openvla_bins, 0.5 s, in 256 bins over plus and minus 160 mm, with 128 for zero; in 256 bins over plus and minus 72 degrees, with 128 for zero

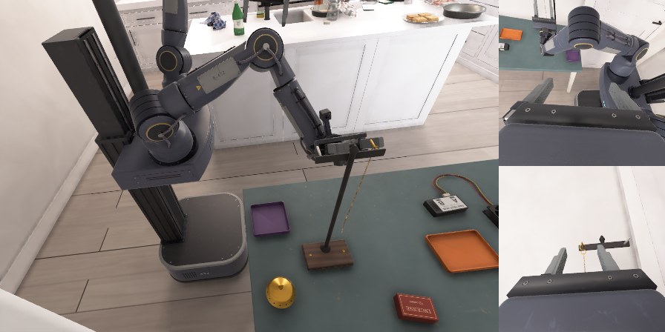R 224 -42 482, 6 5 -100, -99 16 -5, 59. L 47 -457 747, -10 99 -9, -100 -10 -1, 110. Camera 1442, -8 -72 -69

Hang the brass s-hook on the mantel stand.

124 117 168 128 128 128 162 128 128 128 128 128 128 255
